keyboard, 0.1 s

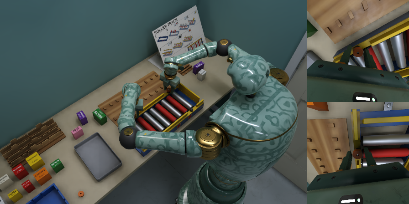R 108 1206 1039, 0 100 0, 80 0 -59, 37. L -94 1207 850, 0 100 0, 100 0 0, 37. Base. Camera 2134, 1 79 62, 100 -1 0

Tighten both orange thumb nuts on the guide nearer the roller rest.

R> x15 L> q11
